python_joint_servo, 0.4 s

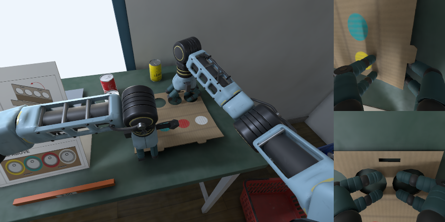R joints 60 14 -37 62 41 -108 115, 593 -180 -1, -1 -1 -100, 0 -100 1, 21, tips 19 -18 108, 19 19 109, -19 19 109, -19 -19 109. L joints 82 18 -87 110 -110 93 -89, 406 -10 21, 21 0 -98, -98 0 -21, 47, tips 19 30 131, 19 -33 131, -19 -32 131, -19 29 131. Torso joints 623. Base. Head -12 48. Camera 131 -17 471, 66 -14 -74, -21 -98 0
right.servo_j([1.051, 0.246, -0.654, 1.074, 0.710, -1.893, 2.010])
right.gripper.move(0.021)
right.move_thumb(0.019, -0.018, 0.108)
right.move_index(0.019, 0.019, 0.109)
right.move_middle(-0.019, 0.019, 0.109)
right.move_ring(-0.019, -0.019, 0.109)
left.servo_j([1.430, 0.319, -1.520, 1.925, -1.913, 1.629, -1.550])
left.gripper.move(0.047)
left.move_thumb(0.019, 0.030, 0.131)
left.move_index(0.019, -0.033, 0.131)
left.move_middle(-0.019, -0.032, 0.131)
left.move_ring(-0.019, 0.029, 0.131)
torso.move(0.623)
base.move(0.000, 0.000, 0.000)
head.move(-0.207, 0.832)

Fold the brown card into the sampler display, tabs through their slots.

right.servo_j([1.038, 0.245, -0.655, 1.070, 0.708, -1.874, 2.004])
right.gripper.move(0.006)
right.move_thumb(0.019, -0.006, 0.099)
right.move_index(0.019, 0.000, 0.094)
right.move_middle(-0.019, 0.001, 0.094)
right.move_ring(-0.019, 0.000, 0.094)
left.servo_j([1.392, 0.257, -1.442, 1.607, -1.631, 1.684, -1.790])
left.gripper.move(0.050)
left.move_thumb(0.019, 0.034, 0.132)
left.move_index(0.019, -0.032, 0.132)
left.move_middle(-0.019, -0.032, 0.132)
left.move_ring(-0.019, 0.035, 0.132)
head.move(-0.206, 0.832)
